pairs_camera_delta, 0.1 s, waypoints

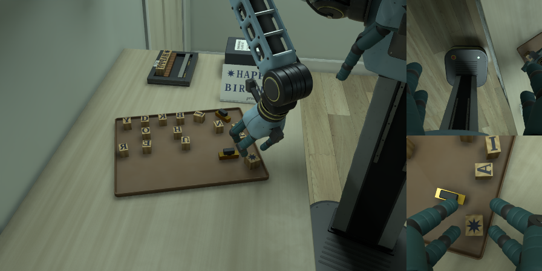R 108 15 904, -19 48 86, 90 -26 34, 34, tips 19 -25 131, 19 25 131, -19 25 131, -19 -25 131. L 283 -88 609, 0 79 61, -88 -29 37, 112, tips 19 66 131, 19 -66 131, -19 -66 131, -19 66 131. Base. Camera 629, 1 -79 -61

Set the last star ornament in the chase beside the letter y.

R: position x=-2 y=+7 z=+8 rotation rx=+0.0 ry=+0.1 rz=+0.0 grip=-1 index index_x=+0 index_y=+0 index_z=+0 middle middle_x=+0 middle_y=+0 middle_z=+0 ring ring_x=+0 ring_y=+0 ring_z=+0 | L: position x=+0 y=+0 z=+0 rotation rx=+0.0 ry=-0.1 rz=+0.1 | base forward=+0 left=-1 turn_left=+0.0
